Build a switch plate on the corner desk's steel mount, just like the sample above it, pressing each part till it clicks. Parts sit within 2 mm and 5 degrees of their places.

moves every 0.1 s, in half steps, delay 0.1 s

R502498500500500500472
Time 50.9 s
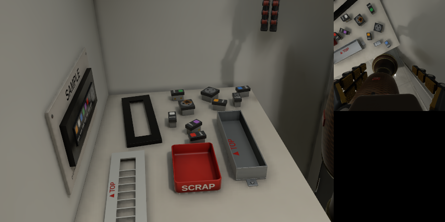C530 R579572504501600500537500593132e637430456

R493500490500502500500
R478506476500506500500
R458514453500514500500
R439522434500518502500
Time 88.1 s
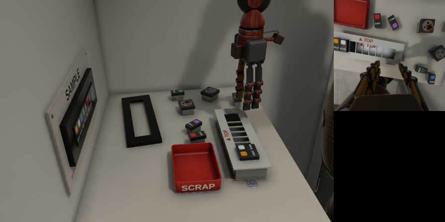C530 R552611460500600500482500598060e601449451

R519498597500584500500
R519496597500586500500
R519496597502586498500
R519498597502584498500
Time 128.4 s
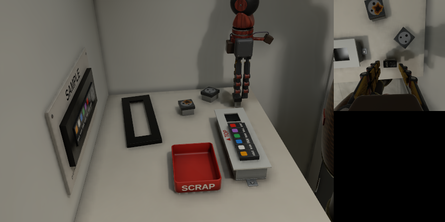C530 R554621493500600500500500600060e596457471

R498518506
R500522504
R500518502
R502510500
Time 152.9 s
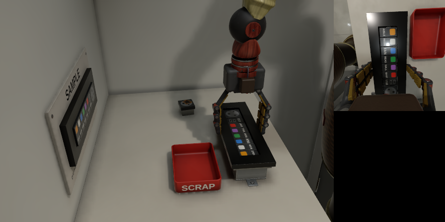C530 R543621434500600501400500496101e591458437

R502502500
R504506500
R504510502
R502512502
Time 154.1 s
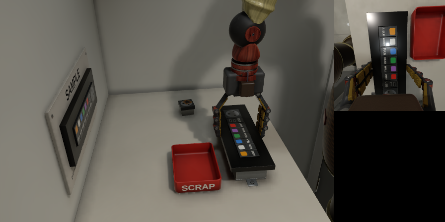C530 R543623433500600501400500496101e589460437

hold
R502498502500500500514
hold
hold
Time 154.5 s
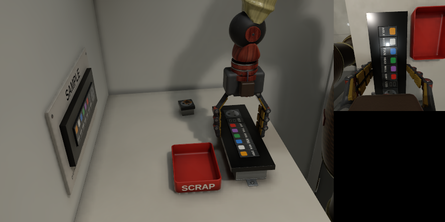C530 R543623433500600501400500496101e589459437

hold
hold
hold
R506492500
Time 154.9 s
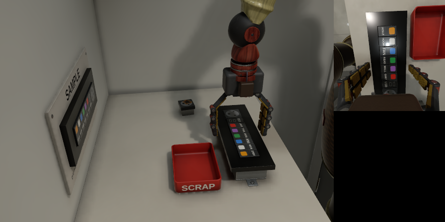C530 R543624434500600501400500496115e589460437

R504472500
R502446500
R502416502
R502398502
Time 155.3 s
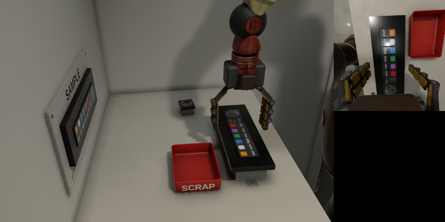C530 R543617433500600501400500496115e593456437

R502392500
R502400500
R502424500
R502448502
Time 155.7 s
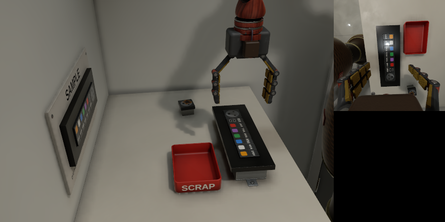C530 R543597433499600501400499496115e607445439

R502472502
hold
R502496500
hold
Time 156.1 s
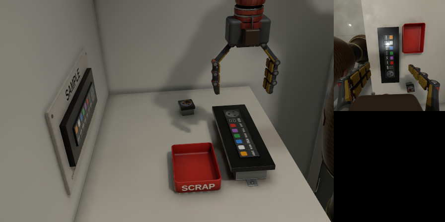C530 R543592434500600501400500496115e612442439

hold
hold
hold
hold
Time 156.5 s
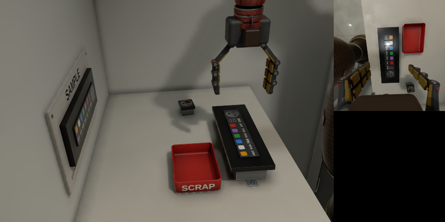C530 R543592433500600501400500496115e611442439

hold
hold
hold
hold
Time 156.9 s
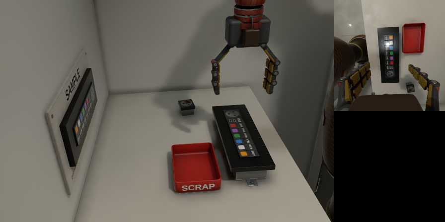C530 R543592433500600501400500496115e611442439

done
